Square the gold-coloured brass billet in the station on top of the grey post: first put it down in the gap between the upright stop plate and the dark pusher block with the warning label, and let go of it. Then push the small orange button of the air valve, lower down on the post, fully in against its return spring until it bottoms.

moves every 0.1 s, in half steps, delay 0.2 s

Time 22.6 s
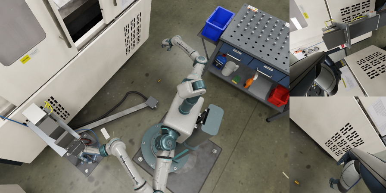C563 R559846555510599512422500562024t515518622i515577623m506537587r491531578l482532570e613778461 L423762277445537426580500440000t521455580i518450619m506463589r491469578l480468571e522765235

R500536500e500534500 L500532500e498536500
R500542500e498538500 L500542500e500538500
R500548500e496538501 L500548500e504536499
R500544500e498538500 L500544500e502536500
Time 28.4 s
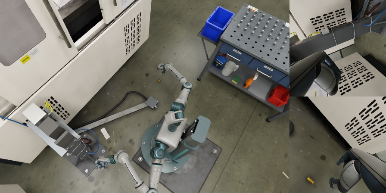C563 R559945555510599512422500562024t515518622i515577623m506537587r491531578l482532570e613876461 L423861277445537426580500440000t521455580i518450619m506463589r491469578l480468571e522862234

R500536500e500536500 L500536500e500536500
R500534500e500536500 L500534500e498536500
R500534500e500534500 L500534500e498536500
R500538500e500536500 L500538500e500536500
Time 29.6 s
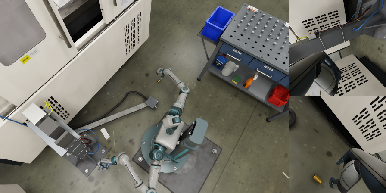C563 R559970555510599512422500562024t515518622i515577623m506537587r491531578l482532570e613902461 L423886277445537426580500440000t521455580i518450619m506463589r491469578l480468571e522888234

R500534500e500536500 L500534500e500536500
R500538500e500536500 L500538500e500536500
R500538500e500536500 L500538500e500536500
R500538500e500538500 L500538500e500538500
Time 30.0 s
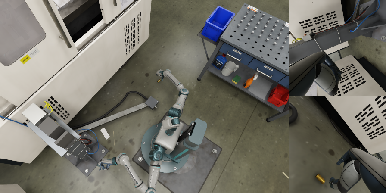C563 R559978555510599512422500562024t515518622i515577623m506537587r491531578l482532570e613910461 L423894277445537426580500440000t521455580i518450619m506463589r491469578l480468571e522896234

R500536500e500538500 L500536500e500538500
R500534500e500536500 L500534500e500536500
R500534500e500534500 L500534500e500534500
R500534500e500534502 L500534500e500534500
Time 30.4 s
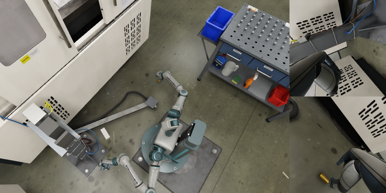C563 R560985555510599512422500562024t515518622i515577623m506537587r491531578l482532570e613916461 L423901277445537426580500440000t521455580i518450619m506463589r491469578l480468571e522902234

R500536500e500538500 L500536500e498538500
R500532500e502536500 L500532500e498536500
R500524500e504532499 L500524500e496534501
R500518500e502524500 L500518500e496524501
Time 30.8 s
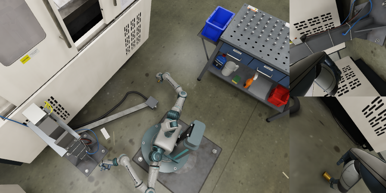C563 R560994555510599512422500562024t515518622i515577623m506537587r491531578l482532570e613926461 L423910277445537426580500440000t521455580i518450619m506463589r491469578l480468571e522912234

Le498510500
hold
hold
L500502500
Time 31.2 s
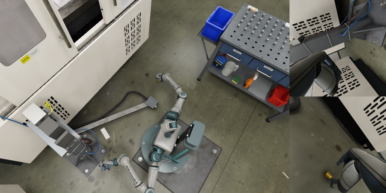C563 R560996555510599512422500562024t515518622i515577623m506537587r491531578l482532570e614929461 L423912277445537426580500440000t521455580i518450619m506463589r491469578l480468571e522915235

R500502500
hold
R500506500 L500506500
R500520500e498518500 L500520500e500520500
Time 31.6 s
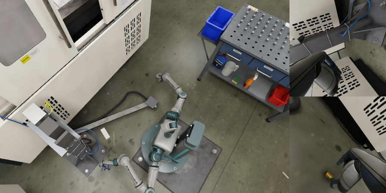C563 R560996555510599512422500562024t515518622i515577623m506537587r491531578l482532570e614929461 L423912277445537426580500440000t521455580i518450619m506463589r491469578l480468571e522915234

R500536500e498532500 L500536500e500534500
R500544500e498538500 L500542500e502538500
R498534500e500536500 L500534500e500536500
R500522500e502528500 L500522500e498530500
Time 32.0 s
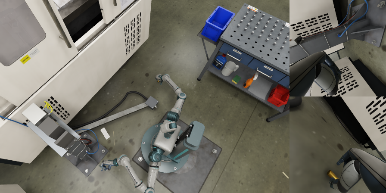C563 R560999555510599512422500563024t515518622i515577623m506537587r491531578l482532570e613933461 L423918277445537426580500440000t521455580i518450619m506463589r491469578l480468571e522919234

Re502516500
hold
hold
R506512509498506500500e491490506
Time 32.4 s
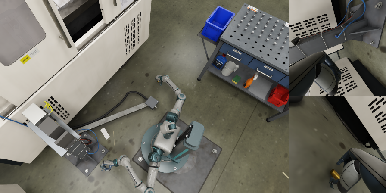C563 R559999555510599512422500562024t515518622i515577623m506537587r491531578l482532570e614938461 L423921277445537426580500440000t521455580i518450619m506463589r491469578l480468571e522925235

R512522518498510500500t500501500i500497500e482482512 L500502500
R512522516500508500500t501506499i501492499m500499499r500500499l501500500e485494507
R506520507t500503500i500498500m500499500l500501501e492508500
R502514502t500504500i500495500m500500499l500501500e496506501
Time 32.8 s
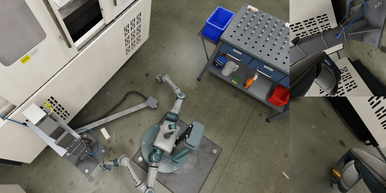C563 R561999557511599511425501566023t515518622i515575623m506537587r491531578l482532570e611937463 L423921277445537426580500440000t521455580i518450619m506463589r491469578l480468571e522925235

Rt500507499i500494499m500499497r500499496l501500498
R502508500t501511498i501490499m500498496l502499496
Rt500509498i501495499m500498496r500499496
Rt500506499i500502500m500498496r500499496l502499496
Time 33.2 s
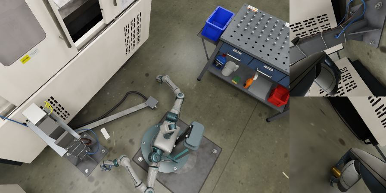C563 R561999558511599511425501567014t516522621i516566622m506535584r492530576l482532568e610937463 L423922277445537426580500440000t521455580i518450619m506463589r491469578l480468571e522925235

Rt500502500i500499500m500498496r500499496l501499496
R502506498500500500500t500505499i500494499m500499496r500499496
R500502500t500509498i501490498m500499496r500499496l501500497
Rt500510498i501489498m500499496r500499496l501500497
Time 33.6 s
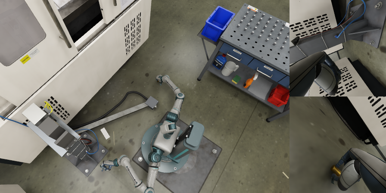C563 R561999558510599511425500567005t516528620i516564622m507533580r492529572l483530563e610937463 L423922277445537426580500440000t521455580i518450619m506463589r491469578l480468571e522925235

Rm500499496r500499496l501500497
Rt501509498i502490498m500499496r500499496l500500498
Rt501513497i502486496m500500497r500500496l500500498
Rt501515496m500500497l500501498
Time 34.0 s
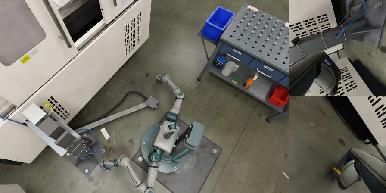C563 R561999558510599511425500567000t516531620i516561622m507532575r492528568l484530560e610937463 L423921277445537426580500440000t521455580i518450619m506463589r491469578l480468571e522925235

R502492500i502486496r500500497
R500476498m500501498r500500497
R495462495t501512496i502488497m500501498r500501498
R491458488t500507498i501493498
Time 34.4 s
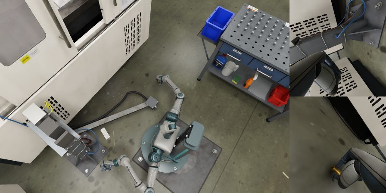C563 R562999558510599511425500567000t516532621i516561622m507532571r492528565l483531557e611935463 L423921277445537426580500440000t521455580i518450619m506463589r491469578l480468571e522925235

R490462484m500500501l501500501
R493470487t501509497i501492498m500500501
R496480493t501511497i501491498
Rt501513496i502489497m500500499
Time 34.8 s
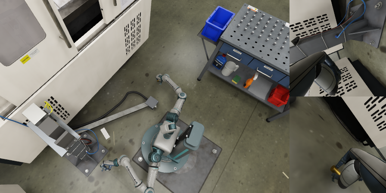C563 R560999555510599511425500567000t515531622i516561622m507533570r492529564l483531557e615933462 L423921277445537426580500440000t521455580i518450619m506463589r491469578l480468571e522925235

Rt501514495i502487496
Rt501515495i502486496
Rr499500498
hold
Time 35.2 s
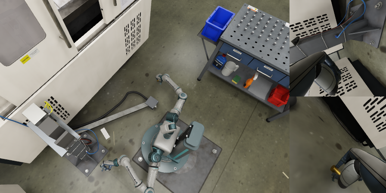C563 R560999555510599511425500567000t516532621i516561622m507533570r493529564l483531557e616933461 L423921277445537426580500440000t521455580i518450619m506463589r491469578l480468571e522925235

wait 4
R500496498
R492486492495500503500
R482472482490500508500
R471454472485498514500
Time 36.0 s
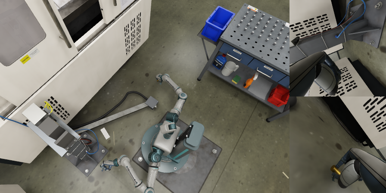C563 R560998554510599511425500567000t515532622i516561622m507533570r492529564l483531557e616933461 L423921277445537426580500440000t521455580i518450619m506463589r491469578l480468571e522925235

R465448465479498517500
R461450464475498518500
R457456463473498518500t502515494
R450466462474498520500
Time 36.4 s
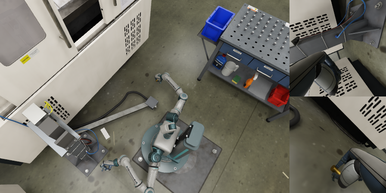C563 R553989547499600498425501566000t515533621i516561622m507533570r492529564l483531557e617933461 L423921277445537426580500440000t521455580i518450619m506463589r491469578l480468571e522925235

R446474461474498522500e489498507
R446480461474498520500e487498507
R446484461474498520500
R446482461472498523500
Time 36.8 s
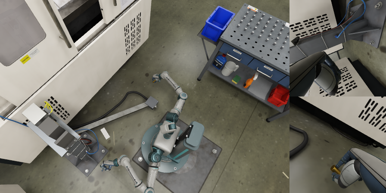C563 R541982538485597479423502564000t515533621i516561622m507533570r492529564l483531557e615932462 L423922277445537426580500440000t521455580i518450619m506463589r491469578l480468571e522925235

R449484462472498521500
R449484462474498520500
R447484463474500522500
R444484461472498523500e482468510
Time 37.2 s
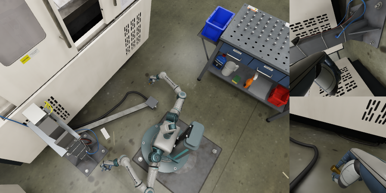C563 R531979530473588461422503562000t515533621i516561622m507533570r492529564l483531557e612930464 L423921277445537426580500440000t521455580i518450619m506463589r491469578l480468571e522925235

R444484461474498522500e479458515
R447486463474498520500e472452514
R448488460474498520500e462456515
R447484463474500520500e462460513
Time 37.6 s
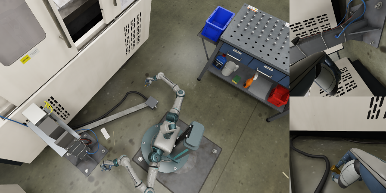C563 R518974520460573445420502560000t515533621i516561622m507533570r492529564l483531557e608923466 L423921277445537426580500440000t521455580i518450619m506463589r491469578l480468571e522925235

R444486461474500520500
R444488459472498523500
R446486461474498522500
R447486463476500520500
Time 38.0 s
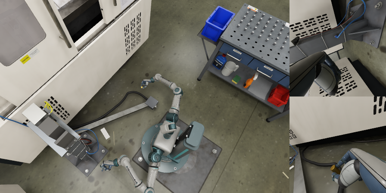C563 R504971510451552430419502558000t515533621i516562622m507533570r492529564l483531557e598915470 L423922277445537425580500440000t521455580i518450619m506463589r491469578l480468571e522925235

R454486467477500517500
R460490470479498515500
R468492476485500514500
R475494481488500511500
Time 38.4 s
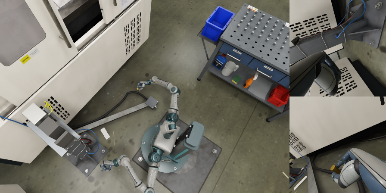C563 R494967503446533422418501557000t515533621i516562622m507533570r492529564l483531557e592915471 L423922277445537425580500440000t521455580i518450619m506463589r491469578l480468571e522925235

R483496487491500506500
R490496494t503515494i502486496
hold
hold
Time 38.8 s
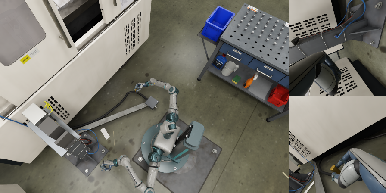C563 R488966498445521419418500557000t515533621i516562622m507533570r492529564l483531557e588916471 L423922277445537426580500440000t521455580i518450619m506463589r491469578l480468571e522925235

hold
hold
R500496500 L500496500
R500488500e498488500 L500488500e500488500
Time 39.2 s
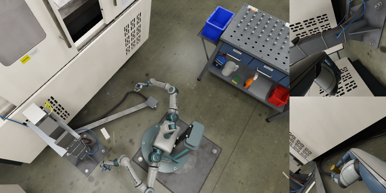C563 R488966498445521419418500557000t516533621i516562622m507533570r492529564l483531557e588916471 L423921277445537426580500440000t521455580i518450619m506463589r491469578l480468571e522925235

R500478500e496478501 L500478500e500478500
R500470500e498470500 L500472500e500470500
R500466500e502468500 L500466500e498468500
R500456500e506466499 L500456500e496466501
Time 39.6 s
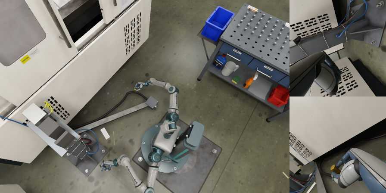C563 R488962498445521419418500557000t516533621i516562622m507533570r492529564l483531557e588913471 L423918277445537426580500440000t521455580i518450619m506463589r491469578l480468571e522923235

R500460500e504468499 L500462500e498468500
R500470500e500472500 L500470500e500472500
R500470500e500472500 L500470500e500472500
R500468500e498470500 L500470500e502468502
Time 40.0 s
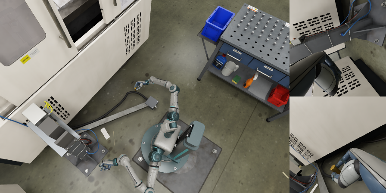C563 R488954498445521419418500557000t516533621i516562622m507533570r492529564l483531557e589906471 L423910277445537426580500440000t521455580i518450619m506463589r491469578l480468571e521916235

R500464500e498462500 L500464500e500462500
R500464500e498462500 L500464500e500462500
R500462500e500466500 L500466500e500466500
R500464500e500466500 L500464500e500466500
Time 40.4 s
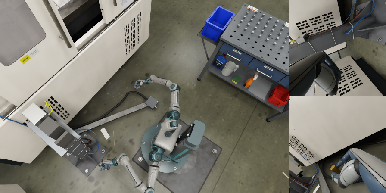C563 R488946498445521419418500557000t516533621i516562622m507533570r492529564l483531557e589897471 L423902277445537426580500440000t521455580i518450619m506463589r491469578l480468571e521907235

R500466500e500468500 L500464500e500466500
R500466500e498468500 L500468500e502466502
R500464500e498462500 L500464500e502462500
R500456500e498456500 L500456500e500458500
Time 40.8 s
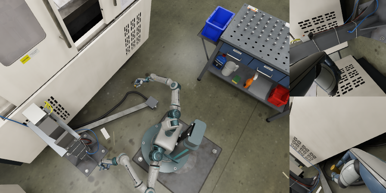C563 R488938498445521419418500557000t516533621i516562622m507533570r492529564l483531557e589890471 L423894277445537426580500440000t521455580i518450619m506463589r491469578l480468571e521899235

R500454500e500456500 L500456500e500458500
R500454500e500456500 L500456500e500456500
R500458500e498458500 L500458500e502456500
R500458500e498458500 L500458500e502456500
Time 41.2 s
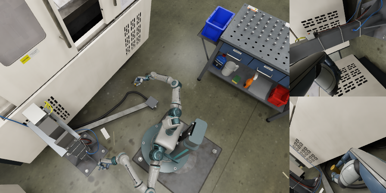C563 R488929498445521419418500557000t516533621i516562622m507533570r492529564l483531557e589882471 L423885277445537426580500440000t521455580i518450619m506463589r491469578l480468571e521892235

R500452500e500454500 L500454500e500454500
R500456500e500456500 L500456500e500456500
R500456500e500456500 L500456500e500456500
R502456500e498456500 L500456500e502456500
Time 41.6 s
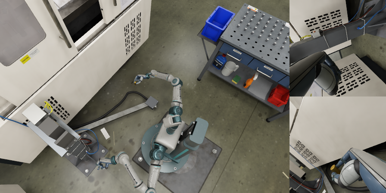C563 R488920498445521419418500557000t516533621i516562622m507533570r492529564l483531557e589872471 L423876277445537426580500440000t521455580i518450619m506463589r491469578l480468571e521882235

R500452500e500454500 L500454500e502454500
R500454500e498454500 L500456500e502454500
R500454500e498454500 L500454500e500454500
R500454500e500456500 L500454500e500456500
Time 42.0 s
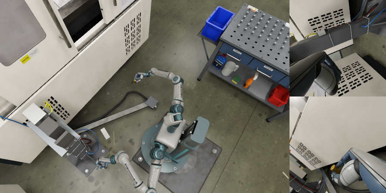C563 R488909498445521419418500557000t516533621i516562622m507533570r492529564l483531557e589860471 L423865277445537426580500440000t521455580i518450619m506463589r491469578l480468571e521870235

R500456500e500458500 L500456500e500456500
R500456500e498456500 L500456500e502456500
R500460500e496456501 L500460500e504454499
R500470500e492460502 L500470500e506458499
